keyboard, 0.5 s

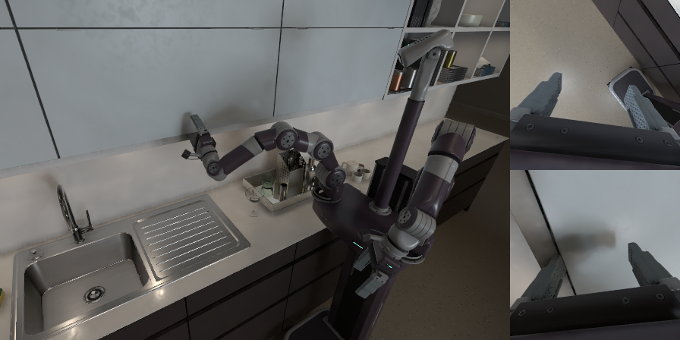R -221 452 1070, -50 -44 75, 24 -90 -36, 94. L 333 661 542, -41 91 -1, 24 12 96, 94. Camera 1042, 3 51 86, 100 -5 0

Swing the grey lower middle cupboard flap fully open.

R> d26 s40 L> d2 s1
